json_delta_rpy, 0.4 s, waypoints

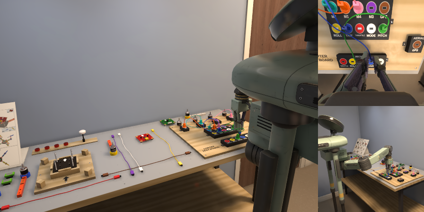R 610 -237 76, 0 0 -100, -1 -100 0, 12. Base. Camera -175 512 539, 88 -35 -31, -39 -92 -5

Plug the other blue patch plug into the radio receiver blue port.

{"arm": {"position": {"x": -8.9, "y": -0.6, "z": 0.0}, "rotation": {"roll": 0.1, "pitch": 0.1, "yaw": 0.0}, "grip": 0.06}, "base": {"forward": 0.6, "left": -0.1, "turn_left": 0.0}}
